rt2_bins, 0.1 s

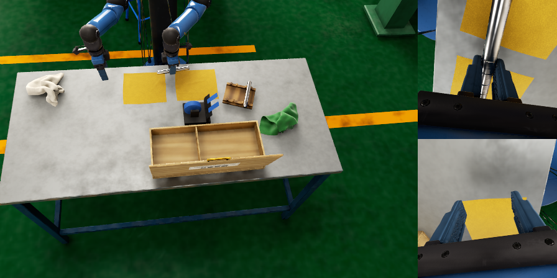R 432 -331 987, 8 9 -99, -100 0 -8, 69. L 419 -16 941, 0 0 -100, 100 8 0, 20. Base. Camera 1544 -140 2312, -46 15 -88, 18 98 8

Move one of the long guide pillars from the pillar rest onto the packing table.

0 128 128 128 128 128 128 68 126 109 126 128 128 124 255 128 128 128
